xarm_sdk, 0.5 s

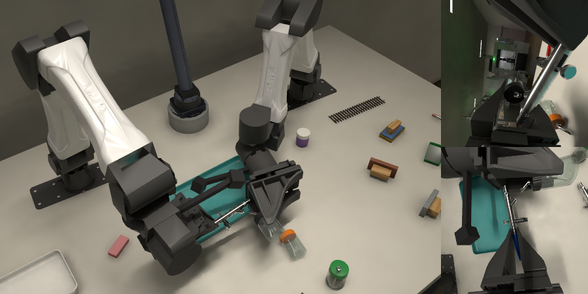R 360 -130 89, -14 45 -88, 99 5 -12, 10. L 421 -54 107, 99 -17 0, 1 4 -100, 32. Camera 775 -341 739, -62 35 -70, 49 87 -1
right.set_servo_cartesian([360.2, -129.7, 89.5, -172.0, -26.9, 89.6])
right.set_gripper_position(119)
left.set_servo_cartesian([421.0, -54.1, 107.0, -90.0, 2.1, -99.6])
left.set_gripper_position(359)

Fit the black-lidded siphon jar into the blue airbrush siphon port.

right.set_servo_cartesian([360.0, -129.7, 89.3, -172.0, -26.9, 89.6])
right.set_gripper_position(5)
left.set_servo_cartesian([416.7, -54.9, 104.9, -90.0, 4.9, -98.5])
left.set_gripper_position(245)
